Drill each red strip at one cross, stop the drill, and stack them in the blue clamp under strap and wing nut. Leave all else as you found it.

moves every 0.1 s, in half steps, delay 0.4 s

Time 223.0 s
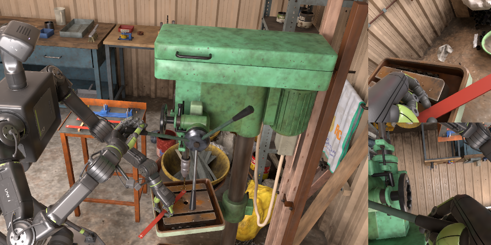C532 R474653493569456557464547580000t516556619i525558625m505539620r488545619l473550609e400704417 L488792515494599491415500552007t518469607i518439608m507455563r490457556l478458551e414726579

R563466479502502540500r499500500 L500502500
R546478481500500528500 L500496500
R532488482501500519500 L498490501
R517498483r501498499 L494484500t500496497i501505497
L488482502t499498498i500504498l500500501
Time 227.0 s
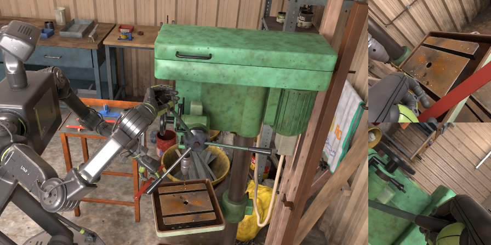C532 R498633491583501555445514583000t517556619i525558625m505540620r488545619l473550609e421676425 L471775552503600493403505524007t517469607i518438608m507455563r490457556l478458551e390733614

L472470624506462493500
L465470622504460494500
L456472621505458496500
L442478613506456498500
L427482608506454500500
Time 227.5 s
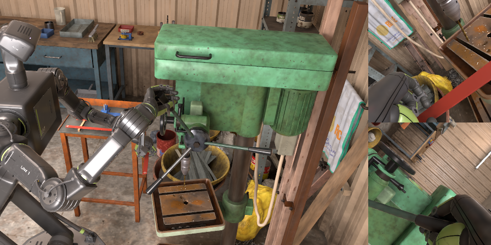C532 R498633491583501555445514583000t517556619i525558625m505540620r488545619l473550609e421676425 L464767588512599499401511488007t517469607i518438608m507455563r490457556l478458551e373728631

L413486599505452502500
L405490589503452503500
L397494585504450505500e422474497
L395494584502450506500e424476490
L397494583502450506500e427480482
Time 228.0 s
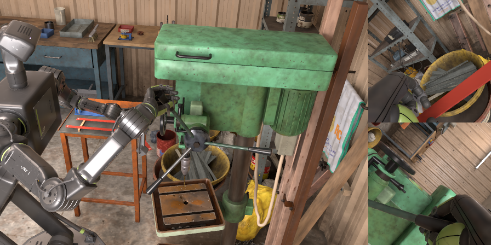C532 R498633491583501555445514583000t517556619i525558625m505540620r488545619l473550609e421676425 L451761622514599508414516451007t517469607i518438608m507455563r490457556l478458551e355719641

L397496583502450506500e433484476
L397494583502450506500e438486472
L397496583503452507500e446490471
L402496580502454506500e456492474
L410502572500458506500e468494478
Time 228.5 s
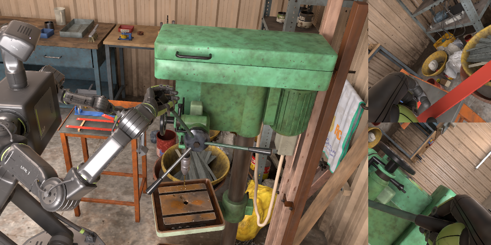C532 R498633491583501555445514583000t517556619i525558625m505540620r488545619l473550609e421676425 L424759647505599514444514418007t517469607i518438608m507455563r490457556l478458551e334712640

L430522554494466507500e484502485
L454542536487476505500e497508493
L477548519484486502500e507510497
Rt503517490m500498499r501497499 L493540505485494501500
L501520497492500501500
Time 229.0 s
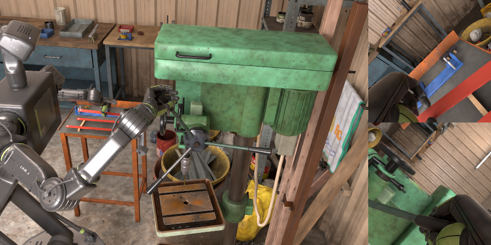C532 R498633491583501555445514583000t517556619i525558625m505540620r488545619l473550609e421676425 L396760672494599514486513402007t517469607i518438608m507455563r490457556l478458551e319709633

L500504496
hold
Rm500500501
hold
hold
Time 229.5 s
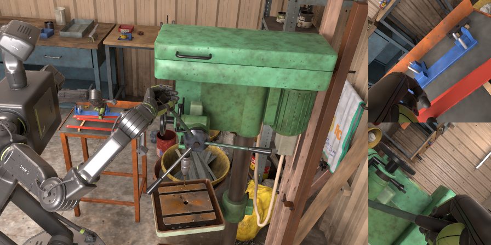C532 R498633491583501555445514583000t516556619i525558625m505539620r489544619l473550609e421676424 L392770676491600501495501400007t517469607i518438608m507455563r490457556l478458551e321711632

Rm500498499r500499499
L500494496
hold
Rm500497498 L501494497
hold
